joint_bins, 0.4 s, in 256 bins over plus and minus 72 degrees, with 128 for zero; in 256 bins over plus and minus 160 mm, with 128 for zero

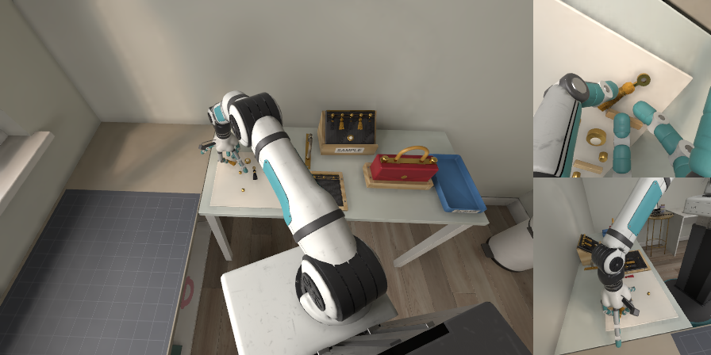R joints -7 71 62 0 48 54, 726 84 38, -1 0 -100, 68 -73 0, 24, tips 0 -20 147, 112 -36 129, 12 16 147, -12 16 146, -111 -36 131. Torso joints 750. Camera 11 163 924, 52 -19 -83, -34 -94 0

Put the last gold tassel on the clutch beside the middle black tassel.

128 131 126 128 127 128 39 128 128 128 128 128 128 128 128 128 128 128 128 128 128 128 128
